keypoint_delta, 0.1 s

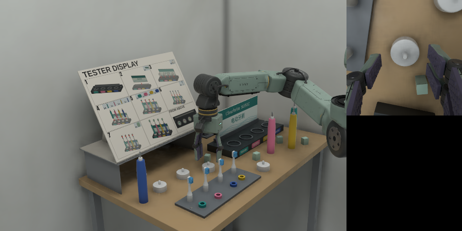R 98 536 1169, 0 100 0, -89 0 46, 60. Base. Camera 1442, -1 31 95, 100 4 0

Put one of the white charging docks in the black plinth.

R499519500 B500500500
